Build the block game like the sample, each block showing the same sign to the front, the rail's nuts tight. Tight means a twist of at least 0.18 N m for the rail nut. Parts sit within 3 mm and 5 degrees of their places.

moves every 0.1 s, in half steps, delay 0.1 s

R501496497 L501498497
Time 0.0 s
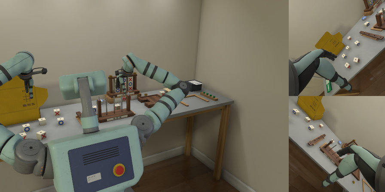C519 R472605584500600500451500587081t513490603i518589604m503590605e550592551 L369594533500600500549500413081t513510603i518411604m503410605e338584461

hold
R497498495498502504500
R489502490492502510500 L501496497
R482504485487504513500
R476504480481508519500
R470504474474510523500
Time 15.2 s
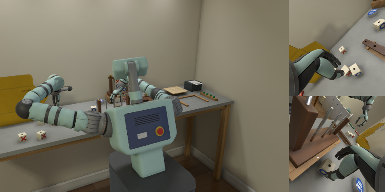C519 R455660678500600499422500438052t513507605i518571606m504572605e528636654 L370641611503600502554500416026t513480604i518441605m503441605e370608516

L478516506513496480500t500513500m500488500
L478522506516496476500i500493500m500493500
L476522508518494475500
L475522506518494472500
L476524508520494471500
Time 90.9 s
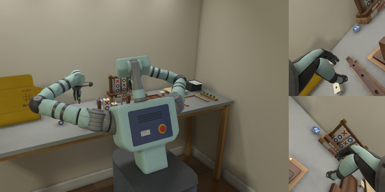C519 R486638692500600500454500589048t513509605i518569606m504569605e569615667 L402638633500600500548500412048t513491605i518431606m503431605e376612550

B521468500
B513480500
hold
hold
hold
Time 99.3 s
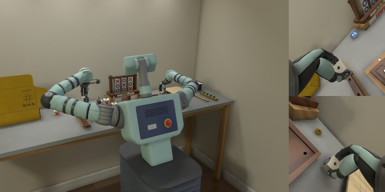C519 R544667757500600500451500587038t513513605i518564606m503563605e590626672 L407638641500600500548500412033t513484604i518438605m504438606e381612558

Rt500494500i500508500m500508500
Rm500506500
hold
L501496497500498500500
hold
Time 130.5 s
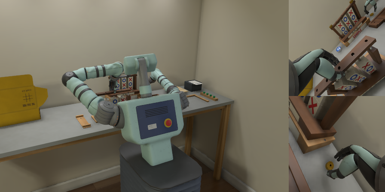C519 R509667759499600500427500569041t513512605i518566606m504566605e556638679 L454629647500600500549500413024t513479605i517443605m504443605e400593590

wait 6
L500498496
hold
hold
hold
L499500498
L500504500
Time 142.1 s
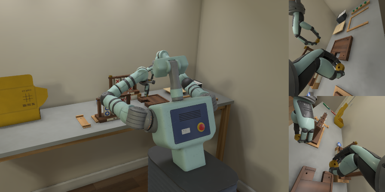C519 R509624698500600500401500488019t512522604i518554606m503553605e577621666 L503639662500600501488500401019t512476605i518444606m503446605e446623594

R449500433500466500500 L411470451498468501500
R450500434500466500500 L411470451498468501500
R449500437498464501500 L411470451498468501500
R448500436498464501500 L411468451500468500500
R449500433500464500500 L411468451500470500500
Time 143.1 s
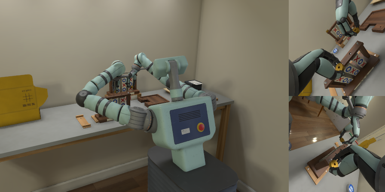C519 R479626663500600500429500429019t512522604i518554606m503553605e550616651 L455624636500600500542500409019t512476605i518444606m503446605e425609557

R493512481500492500500 L467486481500490500500
R500510493 L485490491
R503506498 L498494497499498503500
Lt502489496i499508497
hold
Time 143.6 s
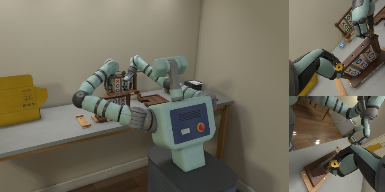C519 R477629659500600499433499426019t512522604i518554606m503553605e548618650 L447621632500600500548500412019t512476605i518444606m503446605e424608553

hold
Rt503511497i499491497m500497498
hold
hold
hold
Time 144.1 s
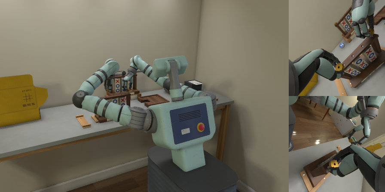C519 R476629659500600499433499426019t513522604i518554606m503553605e548617650 L448622632500600500548500412019t513476604i518444605m503446605e424608553

hold
hold
R506498499 L504496500
R510498501 L506496501
L506496501
hold
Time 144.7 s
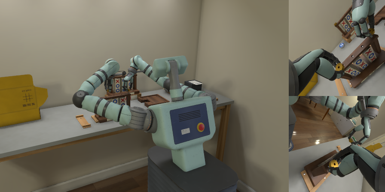C519 R477629660500600499433499426019t513521604i518554606m503553604e549618651 L448622633500600500548500412019t513476604i518444605m503446605e424608554

hold
hold
Rt500511498m501498500 L499496498500496500500
L493498500500488500500
L487500501500480500500
L479502501500474500500
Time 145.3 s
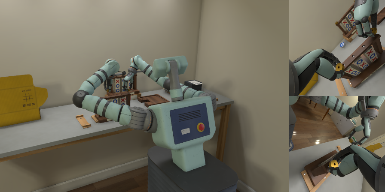C519 R477629660500600499433499426019t512521605i518554606m504553605e549618650 L446622633500600500554500416019t513476604i518444605m503446605e425608554

L478502502501470502500
L479502501501466502500
Rt502512497 L479502501500466500500
L479502501500466500500
L479504501500466500500t501490498
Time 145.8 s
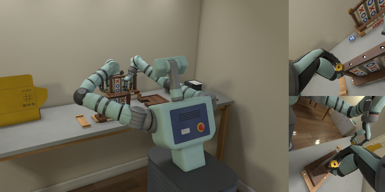C519 R477629660500600499433499426019t512521605i518554606m504553605e549618650 L439624634500600500577500436019t513476604i518444605m503446605e426604555

L479504501500466500500
L479504501499466503500
L479506501499466503500
L484508501500472500500
L488508500500478500500
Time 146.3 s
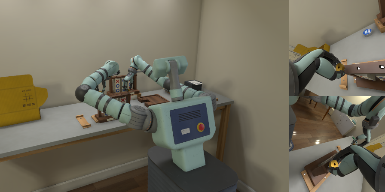C519 R477629660500600499433499426019t512522605i518554606m504553605e549618650 L433626634500600499593500464019t513477604i518444605m503446605e428601558

L494506499501486502500
L499506498501492502500
L502504499
L504502500
hold
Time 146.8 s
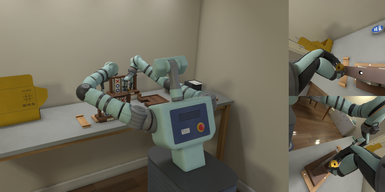C519 R477629660500600499433499426019t512522605i518554606m504553605e549618650 L431629634500600500596500474019t513477604i518444605m503446605e428601559

Rt503511497 L503498498
hold
hold
hold
hold
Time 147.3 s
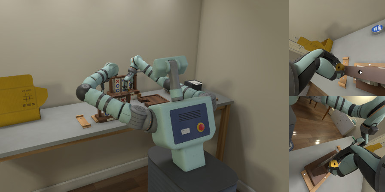C519 R477629660500600499433499426019t513521604i518554606m504553605e549618650 L431629634500600500596500473019t513477604i518444605m503446605e428601559

R505496497500498500500 L502498496500498500500
R505498497 L502500496t500489497i499508498
R505500497 L503502498
R506502499 L503502498
R506504499 L502502499
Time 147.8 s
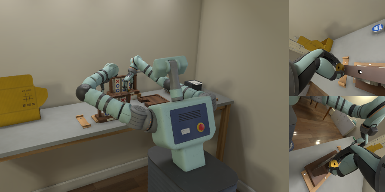C519 R477630660500600499434499425019t513521604i518554606m504553605e549618651 L431631634500600500597500474019t512477604i517444605m503446605e428601559

R505504497 L502502499
R505504497 L503504498
R503506498 L503504498
R503506498 L503504498
R503498498 L502496499
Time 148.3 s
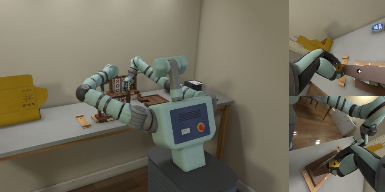C519 R478631659500600499434499425019t513521604i518553605m504552605e549620651 L431633634500600500597500474019t512476604i517444605m503446605e427602558

hold
hold
hold
hold
hold
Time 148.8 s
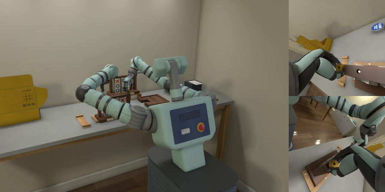C519 R477631660500600499434499425019t513521604i518554605m504553605e549620651 L431632634500600500597500474019t512476604i517444605m503446605e427602558

Rt500512497i500492498
R504500500
R504502500
R505506497
R503508498
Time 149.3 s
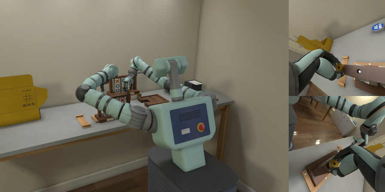C519 R478631659500600499434499425019t512522604i519554606m504553605e549620651 L431632634500600500597500474019t512476604i517444605m503446605e427602558

hold
hold
hold
Rt501506499i499495499m500499499
Rt500501500i500499500m500499500 L504498500
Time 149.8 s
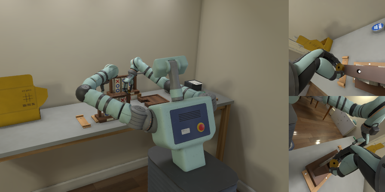C519 R477632660500600499434500425019t512522604i519554606m504553605e549621651 L431632634500600500597500474019t512476604i517444605m503446605e427602558

Rt500499500i500501500m500501500 L504500500
Rt500499500i500501500m500502500
R504496500t500498500i500502500m500503500
Rt500497500i500503500m500503500
R506496499t501495500i500508499m500507500
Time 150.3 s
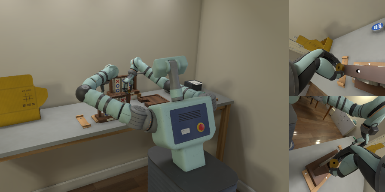C519 R477632660500600499434499425025t511519604i519557606m504556605e549620651 L431633634500600500597500474019t512476604i517444605m503446605e427602559

R506496499t501497500i499506499
Rt501499500
Ri499500500
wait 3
Rt500506500i500495500m500494500
Rt500511500i500489500m500489500
